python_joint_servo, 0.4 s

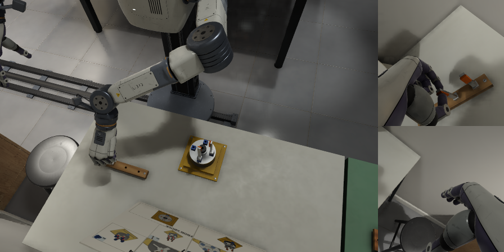R joints 96 58 -69 112 -106 91 -129, 540 -253 290, 0 0 -100, 100 0 0, 96, tips 15 -12 123, 21 106 124, 4 106 125, -13 107 122, -28 104 102. L joints 101 19 -115 85 63 -57 80, 657 44 78, 1 0 -100, -100 0 -1, 0, tips 18 -34 107, 19 -55 109, 6 -43 74, -10 -40 66, -22 -39 59. Torso joints 627. Camera 850 448 834, -44 -21 -87, -32 94 -7
right.servo_j([1.680, 1.018, -1.201, 1.960, -1.858, 1.586, -2.254])
right.gripper.move(0.096)
right.move_thumb(0.015, -0.012, 0.123)
right.move_index(0.021, 0.106, 0.124)
right.move_middle(0.004, 0.106, 0.125)
right.move_ring(-0.013, 0.107, 0.122)
right.move_little(-0.028, 0.104, 0.102)
left.servo_j([1.755, 0.327, -2.007, 1.492, 1.096, -0.998, 1.404])
left.gripper.move(0.000)
left.move_thumb(0.018, -0.034, 0.107)
left.move_index(0.019, -0.055, 0.109)
left.move_middle(0.006, -0.043, 0.074)
left.move_ring(-0.010, -0.040, 0.066)
left.move_little(-0.022, -0.039, 0.059)
torso.move(0.627)

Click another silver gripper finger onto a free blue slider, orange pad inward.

right.servo_j([1.681, 1.019, -1.200, 1.961, -1.858, 1.586, -2.253])
left.servo_j([1.763, 0.330, -2.001, 1.496, 1.104, -1.005, 1.398])
left.move_thumb(0.019, -0.038, 0.104)
left.move_index(0.020, -0.050, 0.105)
left.move_middle(0.006, -0.043, 0.071)
left.move_ring(-0.010, -0.041, 0.063)
left.move_little(-0.021, -0.039, 0.056)
